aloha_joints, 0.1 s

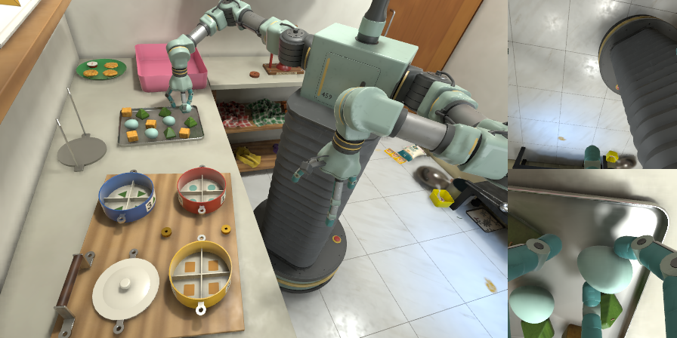R joints 79 113 -105 105 -114 76 35, 174 -632 45, 0 0 -100, -44 90 -1, 49, tips 0 -38 146, 27 14 148, -27 14 148. L joints 101 32 -88 112 -116 114 -47, 438 113 238, 0 0 -100, 0 -100 0, 142, tips 0 82 147, 71 -41 147, -71 -41 147. Torso joints 365. Base. Camera 940 176 732, -64 -34 -69, -55 83 10
[1.764, 0.554, -1.542, 1.950, -2.030, 1.997, -0.826, 1.00, 0.000, 0.082, 0.147, 0.071, -0.041, 0.147, -0.071, -0.041, 0.147, 1.375, 1.966, -1.830, 1.828, -1.987, 1.321, 0.607, 0.35, 0.000, -0.038, 0.146, 0.027, 0.014, 0.148, -0.027, 0.014, 0.148, 0.365, 0.000, 0.000, 0.000]

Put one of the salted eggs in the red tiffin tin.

[1.750, 0.556, -1.546, 1.957, -2.041, 1.987, -0.818, 1.00, 0.000, 0.082, 0.147, 0.071, -0.041, 0.147, -0.071, -0.041, 0.147, 1.398, 1.994, -1.727, 1.876, -2.030, 1.478, 0.577, 0.24, 0.000, -0.037, 0.147, 0.024, 0.013, 0.148, -0.024, 0.013, 0.148, 0.372, 0.000, 0.000, 0.000]
